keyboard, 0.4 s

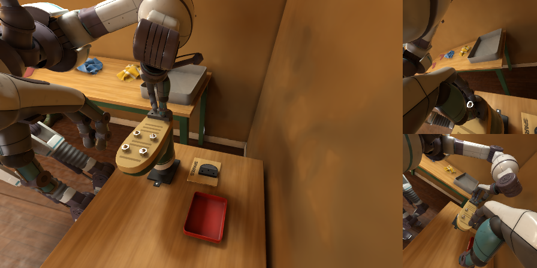R -201 236 209, 0 100 0, 23 0 97, 76, tips 21 10 154, 30 106 155, 6 106 154. L -122 330 532, 0 100 0, 46 0 -89, 14, tips 22 -36 153, 34 -70 155, 9 -72 155. Camera 632, 3 64 77, 100 -5 0

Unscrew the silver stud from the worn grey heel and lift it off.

L> q1 x14 thumb 1 -10 -3 index -1 3 -2 middle 0 5 -2
